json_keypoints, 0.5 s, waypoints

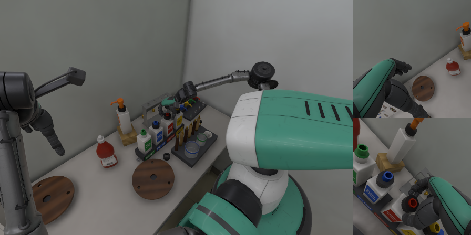R 541 -131 187, -1 0 -100, 96 27 -1, 46, tips 15 16 124, 24 77 125, 6 78 125, -10 41 64, -21 39 59. L 481 352 472, 0 -1 -100, -100 0 0, 96, tips 15 12 123, 21 -106 124, 4 -106 125, -13 -107 122, -28 -104 102. Base. Camera 97 348 800, 45 -57 -69, -74 -67 7
{"right": {"points": [541.9, -130.9, 307.2, 508.7, -140.3, 187.6, 572.5, -122.3, 186.9], "thumb": [14.9, 16.1, 124.5], "index": [23.7, 77.2, 125.4], "middle": [6.4, 77.6, 125.5], "ring": [-9.6, 41.2, 64.2], "little": [-21.1, 39.4, 59.3]}, "left": {"points": [481.5, 352.6, 591.6, 423.3, 351.6, 471.7, 539.3, 351.6, 471.5], "thumb": [15.0, 12.0, 123.1], "index": [21.1, -105.7, 124.2], "middle": [4.0, -106.2, 125.3], "ring": [-12.5, -106.9, 121.5], "little": [-28.1, -104.4, 102.2]}, "base": [0.0, 0.0, 0.000]}

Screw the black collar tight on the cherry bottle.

{"right": {"points": [544.0, -131.1, 307.1, 527.9, -161.2, 187.3, 557.7, -101.4, 186.9], "thumb": [14.9, 15.4, 124.5], "index": [23.6, 77.2, 125.3], "middle": [6.3, 77.6, 125.4], "ring": [-9.6, 40.2, 65.7], "little": [-20.8, 39.1, 59.1]}, "left": {"points": [481.6, 352.9, 591.6, 423.5, 351.9, 471.7, 539.5, 351.9, 471.5]}, "base": [-0.1, 0.1, 0.000]}
